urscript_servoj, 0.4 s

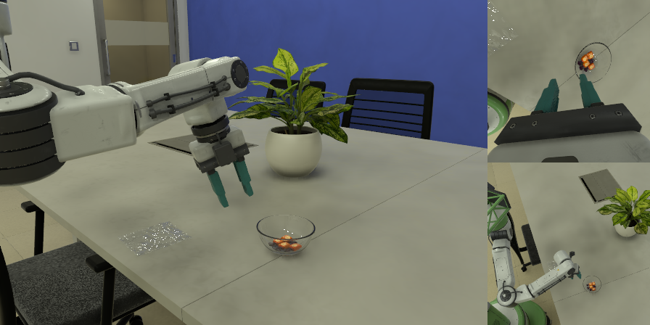R joints 147 79 -86 115 -109 83 -53, 358 -451 132, 11 -29 -95, 33 -89 31, 42. Torso joints 334. Camera -374 -488 401, 96 3 -27, 2 -100 -1
servoj([2.5661, 1.3843, -1.5080, 2.0093, -1.9038, 1.4543, -0.9280])
rq_move(142)
set_torso([0.334])

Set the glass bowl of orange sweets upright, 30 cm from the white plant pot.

servoj([2.5618, 1.3601, -1.5327, 1.9643, -1.9586, 1.4231, -0.9048])
